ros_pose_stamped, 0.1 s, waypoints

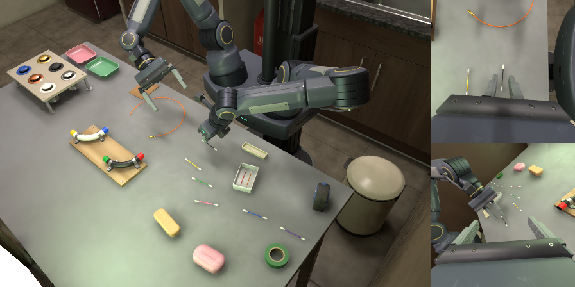R 431 -26 165, 7 86 -50, 85 -31 -42, 110. L 395 113 53, 1 -44 -90, -100 -4 0, 24. Camera 874 746 901, -41 -52 -75, -73 68 -7
right_pose: {position: {x: 0.4306, y: -0.0257, z: 0.1648}, orientation: {x: -0.764, y: -0.406, z: -0.271, w: 0.422}}
right_gripper: {position: 0.1100}
left_pose: {position: {x: 0.3946, y: 0.1130, z: 0.0533}, orientation: {x: 0.701, y: -0.676, z: 0.162, w: 0.157}}
left_gripper: {position: 0.0242}

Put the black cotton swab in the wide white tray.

right_pose: {position: {x: 0.4304, y: -0.0254, z: 0.1643}, orientation: {x: -0.764, y: -0.406, z: -0.271, w: 0.422}}
left_pose: {position: {x: 0.3952, y: 0.1053, z: 0.0356}, orientation: {x: 0.707, y: -0.670, z: 0.163, w: 0.156}}
